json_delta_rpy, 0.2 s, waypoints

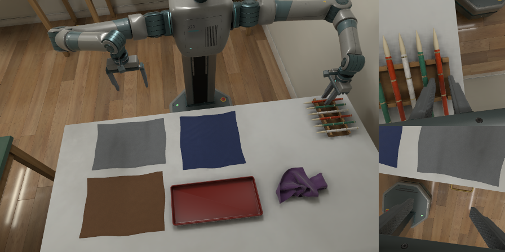R 363 -374 1073, 0 0 -100, 0 -100 0, 128. L 459 604 896, 0 0 -100, -100 0 0, 29. Base. Camera 1136 -133 1934, -51 1 -86, 11 99 -6

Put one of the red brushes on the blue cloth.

{"right": {"position": {"x": -0.1, "y": -0.2, "z": 0.0}, "rotation": {"roll": 0.0, "pitch": -0.1, "yaw": 0.0}}, "left": {"position": {"x": -0.1, "y": 0.2, "z": -6.4}, "rotation": {"roll": 0.0, "pitch": -0.1, "yaw": 0.0}}, "base": {"forward": -0.4, "left": 0.3, "turn_left": 0.0}}
